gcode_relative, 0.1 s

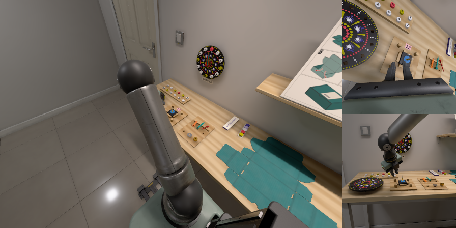R 530 -285 106, -17 -55 -82, -81 -40 44, 18. Base. Camera -6 97 673, 53 -46 -72, -66 -76 0

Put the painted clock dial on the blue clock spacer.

G91 G1 X9.4 Y7.9 Z-1.5 A-4.2 B3.0 C3.8 S18.2
